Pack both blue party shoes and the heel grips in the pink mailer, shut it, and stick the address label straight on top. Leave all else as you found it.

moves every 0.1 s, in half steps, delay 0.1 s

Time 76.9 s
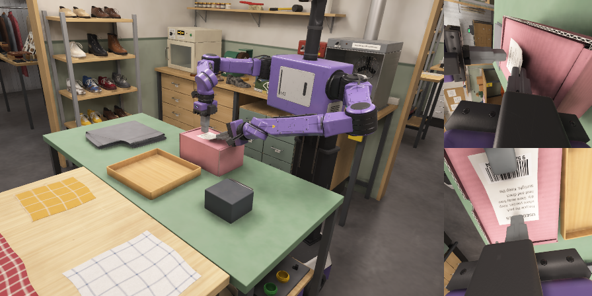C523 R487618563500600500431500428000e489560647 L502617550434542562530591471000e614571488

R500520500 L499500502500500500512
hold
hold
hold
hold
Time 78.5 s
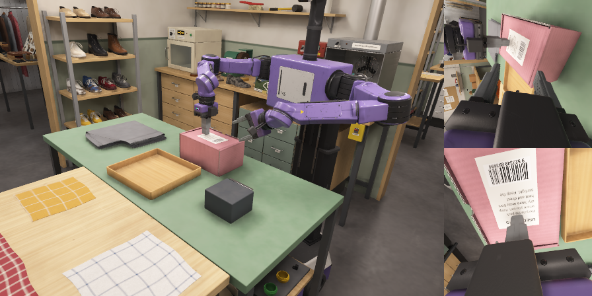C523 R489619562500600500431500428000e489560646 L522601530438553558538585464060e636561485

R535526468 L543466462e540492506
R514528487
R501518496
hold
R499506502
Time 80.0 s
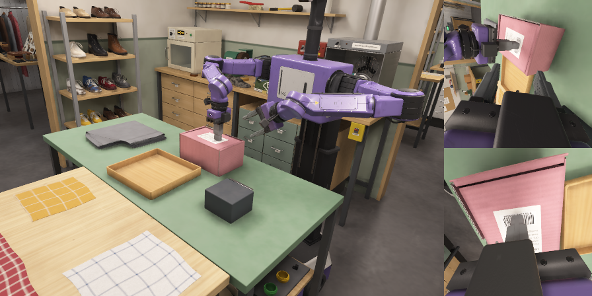C523 R501621550500600500431500428000e492560633 L529595524441557557541582461060e645558486

hold
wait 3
L496500499
hold
hold
hold
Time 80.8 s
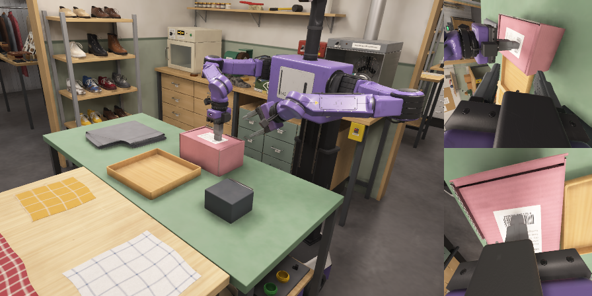C523 R501621550500600500431500428000e492560633 L529596524441557557541582461060e645558486

hold
R499490502
R496470507502500501516
R472452528e492482531
R445442552500500500517
R423442573
R411444584501500498516
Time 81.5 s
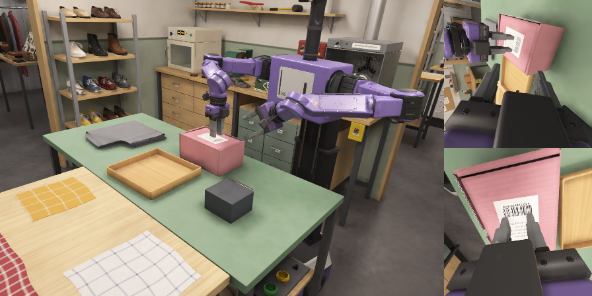C523 R498615553500600500431500428032e491557637 L529596524441557557541582461060e645558486

R406444587e487484588
R406446587502500501516e491488580
R408446587e494490575
R408446587502500501516
R408444587
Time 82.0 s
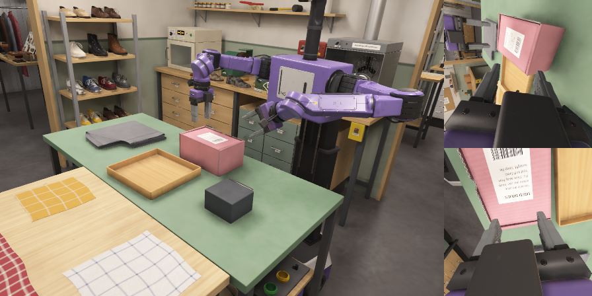C523 R481605569500600500431500428064e489554653 L529596524441557557541582461060e645558486

R411448584 L499500502
R434462561
R464478536
hold
hold
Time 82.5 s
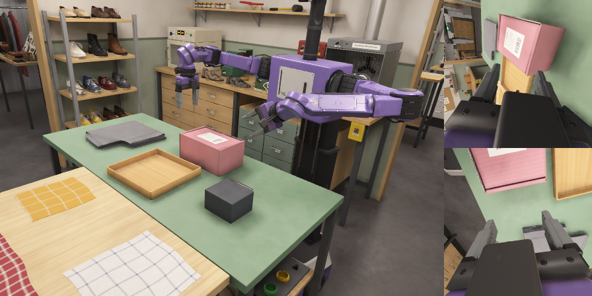C523 R466596584500600500431500427080e489551663 L528596524441557557542582461060e645558486

hold
hold
hold
hold
R500500500
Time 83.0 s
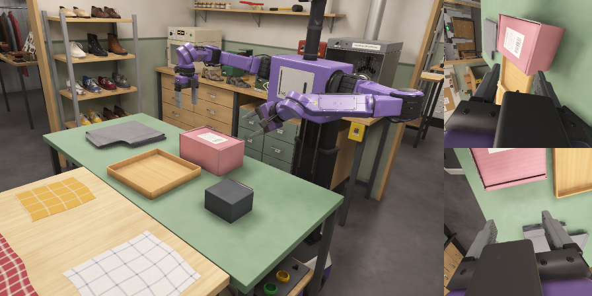C523 R466596584500600500431500428080e489551664 L528596524441557557542582461060e645558486

hold
hold
hold
hold
hold
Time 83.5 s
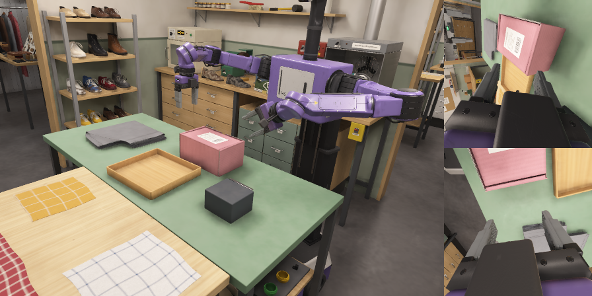C523 R466596584500600500431500428080e489551664 L529596524441557557542582461060e645558486

hold
hold
hold
hold
hold
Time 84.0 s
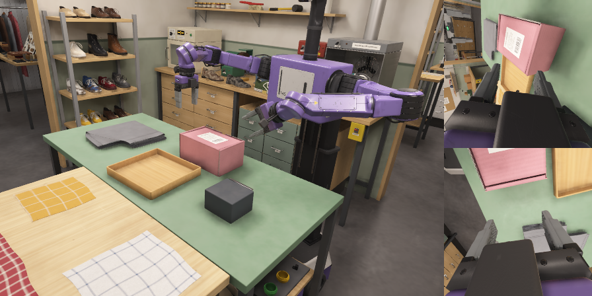C523 R466596584500600500431500428080e489551664 L528596524441557557542582461060e645558486

done
